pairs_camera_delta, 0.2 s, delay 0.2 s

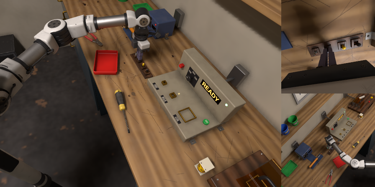R -5 -198 950, -6 61 79, 42 73 -53, 5. Camera 677, 8 -60 -80

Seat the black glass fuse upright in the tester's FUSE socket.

position x=+5 y=-20 z=-32 grip=-4
